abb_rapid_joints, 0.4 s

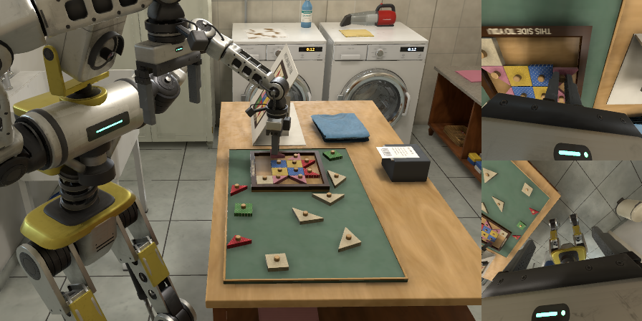R joints 150 14 -108 82 -33 99 -117, 340 -33 438, 0 0 -100, 0 -100 0, 110. L joints 47 116 -78 105 -78 59 9, 209 571 59, 0 0 -100, -36 93 0, 12. Torso joints 398. Base. Camera 876 -600 743, -50 72 -48, 83 56 -1
T_ROB_R: MoveAbsJ [150.3,14.4,-108.4,82.0,-33.0,99.4,-117.4], vmax, fine, tool0;
T_ROB_R: g_MoveTo 110.0;
T_ROB_L: MoveAbsJ [46.9,116.0,-78.1,104.9,-78.4,59.2,8.8], vmax, fine, tool0;
T_ROB_L: g_MoveTo 12.4;
Set_torso [397.6];
Set_base [0.0,0.0,0.0];

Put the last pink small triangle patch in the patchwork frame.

T_ROB_L: MoveAbsJ [46.4,115.0,-79.2,104.4,-78.9,57.7,9.0], vmax, fine, tool0;
T_ROB_L: g_MoveTo 0.4;
Set_base [-0.2,0.0,0.0];
